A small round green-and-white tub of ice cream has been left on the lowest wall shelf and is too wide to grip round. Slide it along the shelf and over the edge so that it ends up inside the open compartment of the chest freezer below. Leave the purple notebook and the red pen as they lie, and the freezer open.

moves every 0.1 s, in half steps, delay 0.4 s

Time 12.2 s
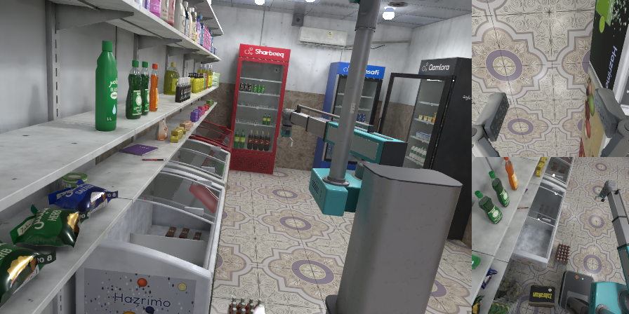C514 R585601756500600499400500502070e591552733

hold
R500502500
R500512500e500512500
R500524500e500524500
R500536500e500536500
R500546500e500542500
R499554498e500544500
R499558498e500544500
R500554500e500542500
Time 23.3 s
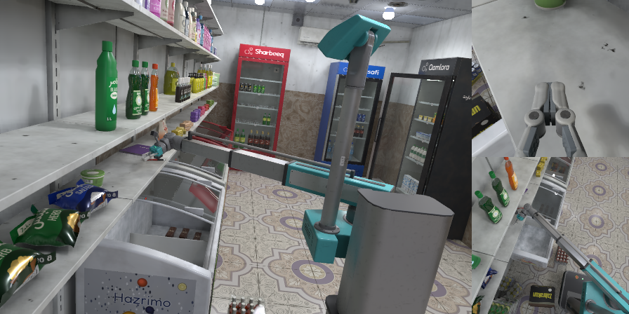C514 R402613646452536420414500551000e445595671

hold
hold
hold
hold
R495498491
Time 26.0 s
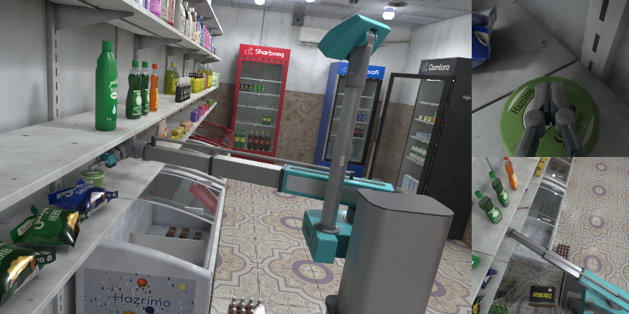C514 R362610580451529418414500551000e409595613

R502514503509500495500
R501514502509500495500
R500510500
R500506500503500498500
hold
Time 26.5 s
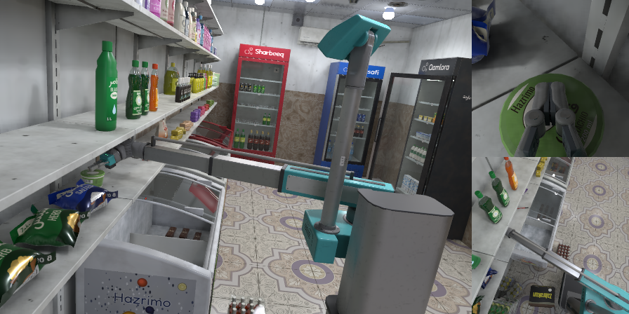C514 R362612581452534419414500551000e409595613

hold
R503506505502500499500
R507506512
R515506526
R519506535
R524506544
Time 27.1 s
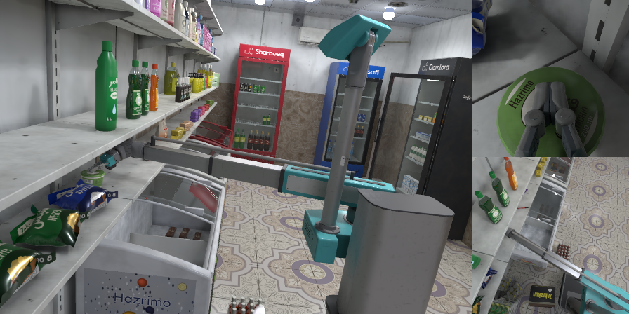C514 R362613581452536420414500552000e409595613

R529506553
R529506557
R528506555
R527506554
R526506548
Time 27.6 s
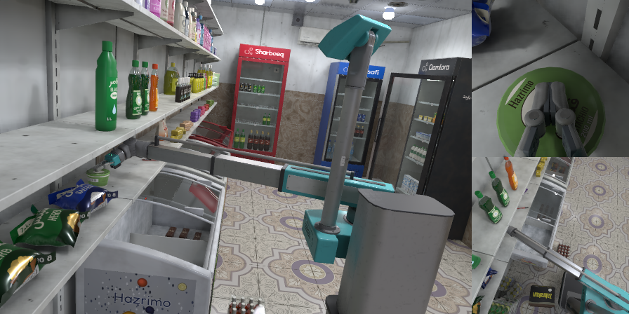C514 R367613589452536420414500552000e414595621

R518506534
R511506523
hold
hold
hold
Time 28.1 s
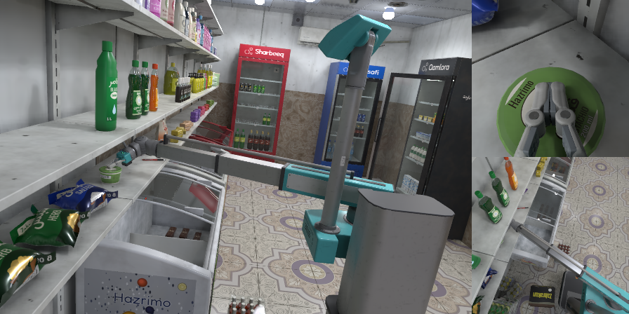C514 R375613601452536420414500552000e421595631

R502506511
R507506519
R517506532
R522506541503500498500
R530506554
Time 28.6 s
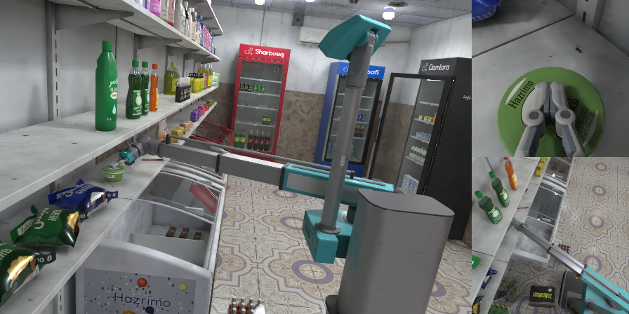C514 R376613603452536420414500552000e422595633

R533506564
R535506563
R535506563
R535506563
R534506566
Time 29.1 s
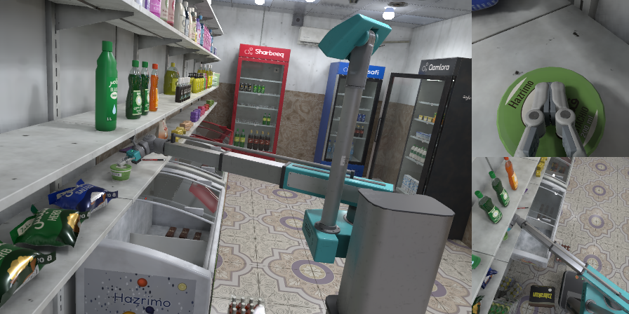C514 R383613614452537420414500552000e428595642

R533506564
R535506563
R535506563
R535506563
R532506558
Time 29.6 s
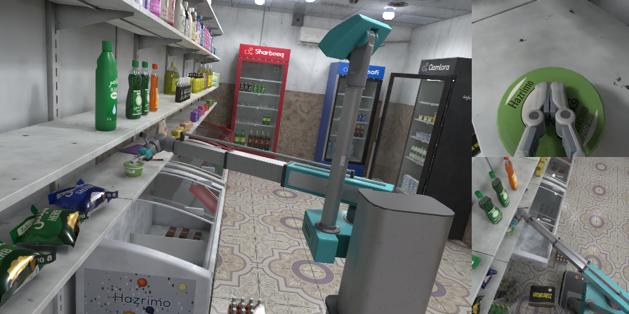C514 R393613630452537420414500552000e437595657

R528506551
R519506540
R511506526
hold
R502506508
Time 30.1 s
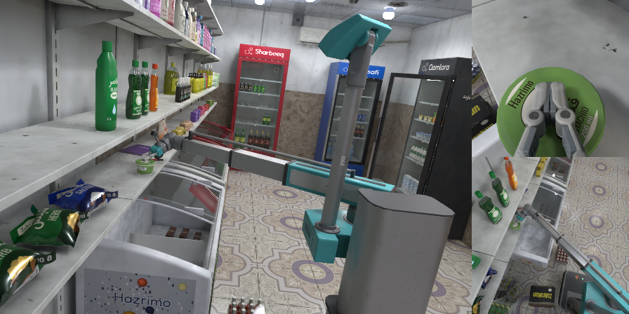C514 R402613645452537420414500552000e445595670

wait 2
R497500506498500501500
R489494509495502503500
R469486514491506505500
R452484517493510504500
R442498523499510503500
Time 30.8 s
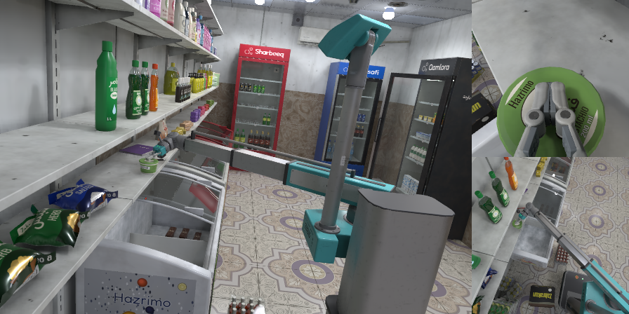C514 R403613647452536420414500552000e446595673

R443512525506506499500
R456528519514500492500
R471540515522494487500
R484546512528488484500
R493546509527486482500
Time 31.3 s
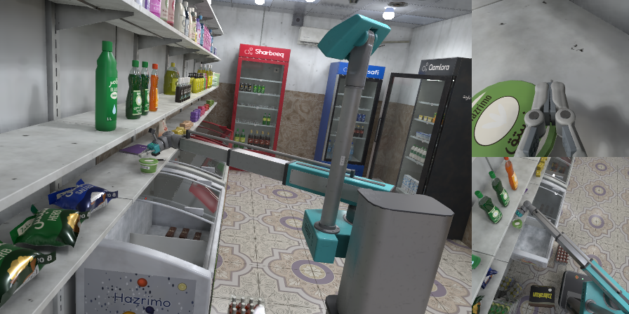C514 R390612653446534423418499557000e437595677

R503540501523490484500
R512530493519492489500
R518516483512494493500
R520506474
R521500469
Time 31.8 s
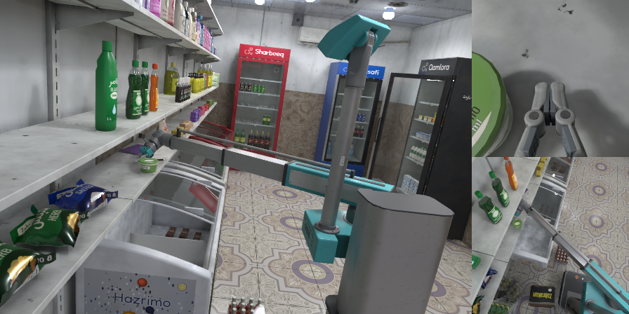C514 R386623656460557429413500549000e426595677

R523498468
R523498468
R521498469
R515498477
R508500486
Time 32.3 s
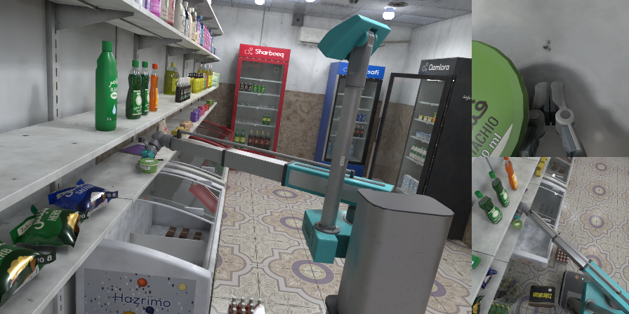C514 R392626649463562430412500547000e430595670

R504500495
hold
hold
R500500500
hold
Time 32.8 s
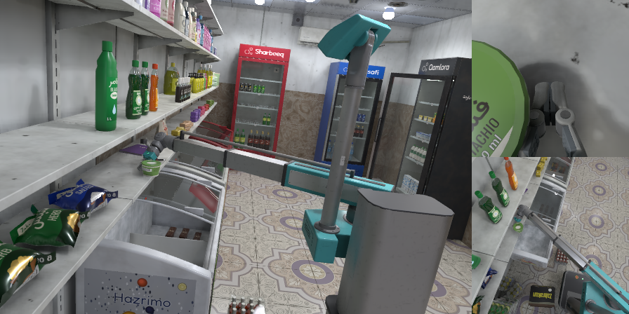C514 R395625643463562431412500547000e434595664

hold
R505500497
R509500492
R509498492
R506500494
R503500498
R503500498
hold
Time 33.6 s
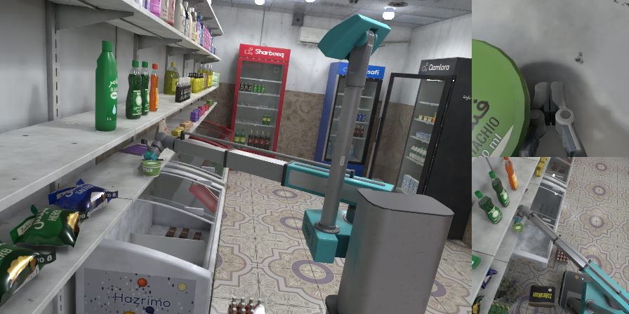C514 R396625642463562431412500547000e435595663

R503500498
R503500498
R503500498
R503500498
R502500496
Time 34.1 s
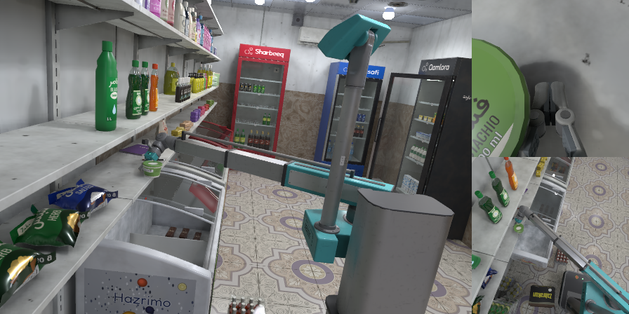C514 R397625642463562431412500547000e436595663

hold
R503500498
R503500498
R503498498
R503500498
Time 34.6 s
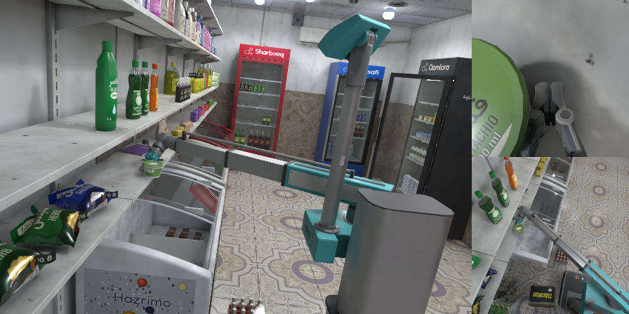C514 R398625641463562431412500547000e437595662

R503500498
hold
R501500497
hold
R502500499
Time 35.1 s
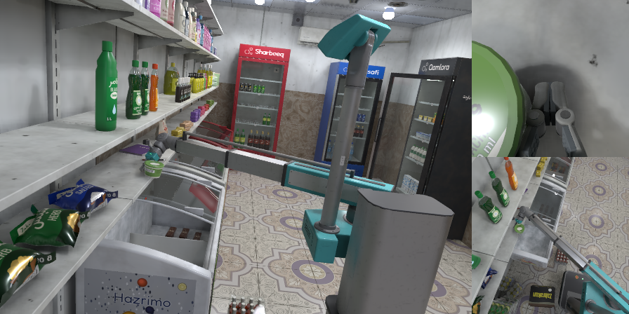C514 R399625641463562431412500547000e438595662

hold
hold
hold
R501500497
R502500496
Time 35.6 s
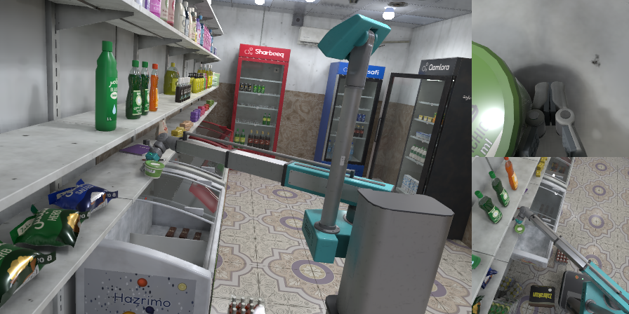C514 R399625640464562431412500547000e438595661

R503500498
R503500498
R503500498
R503498498
R503498498
R503500498
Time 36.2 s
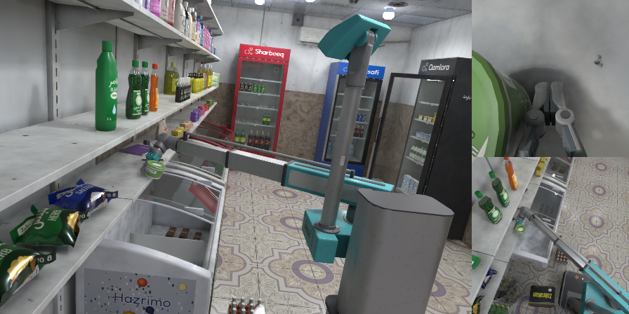C514 R400625640464562431412500547000e439595661

R502500496
hold
R502500499
hold
R502500499
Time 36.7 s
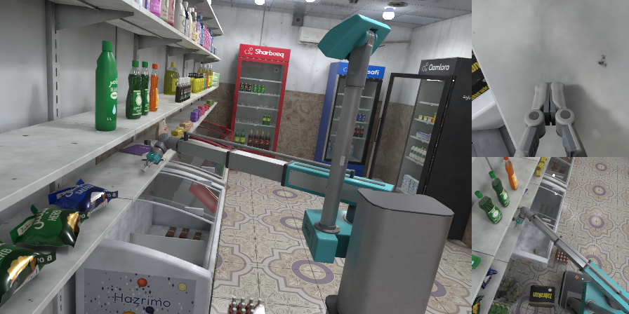C514 R401625639463562431412500547000e439595660

hold
hold
R510498494498500501540
R522498487498500501540
R542496473498500501540
R560494460497500502540
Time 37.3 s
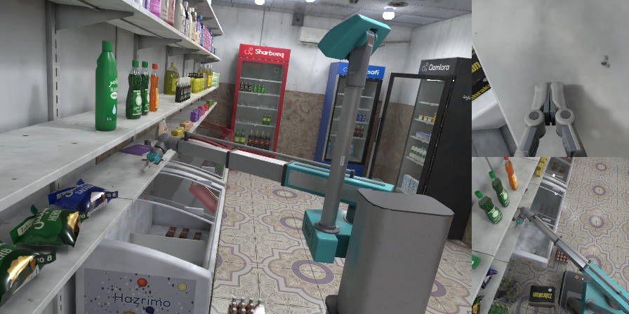C514 R401625639463562431412500547000e440595660

R576492451495500503540
R584492446495500503540
R588492444495500503540
R587492442494498501500
R586492445494498501500
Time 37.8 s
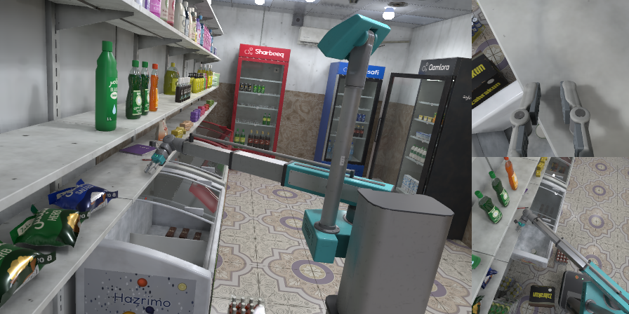C514 R412624631463560429412500547026e453595652

R584494446495500503500
R579494449495500503500
R567494456
R546496471498498501500
R528496481
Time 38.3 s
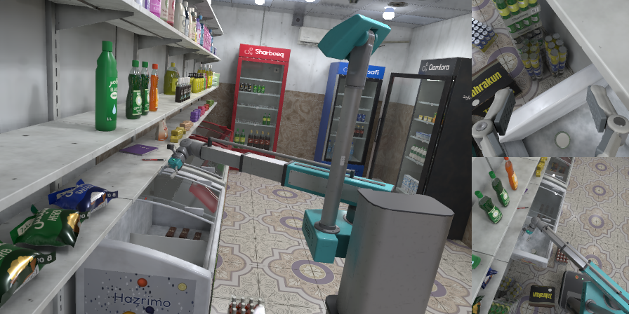C514 R435622616461556426411500547068e478595637

R512498493
R503498498
hold
hold
hold
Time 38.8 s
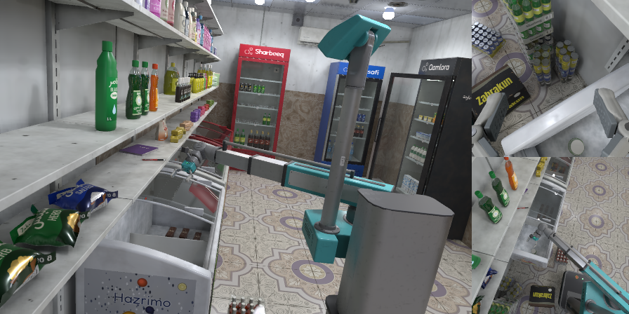C514 R449621606461554425411500546070e489595630

hold
hold
hold
hold
hold
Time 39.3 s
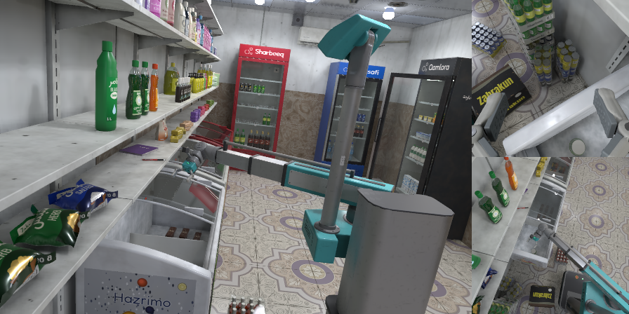C514 R449621606461553425411500546070e489595630

hold
hold
hold
hold
hold
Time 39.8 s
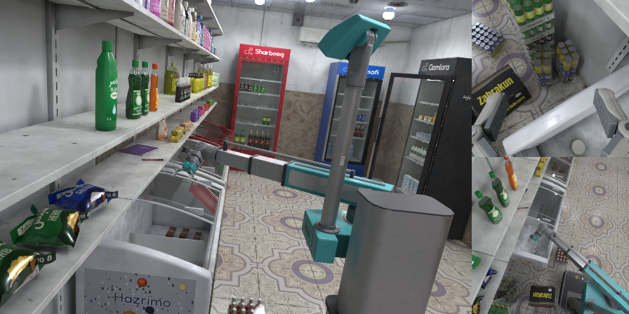C514 R449621606461553425411500546070e489595630

done
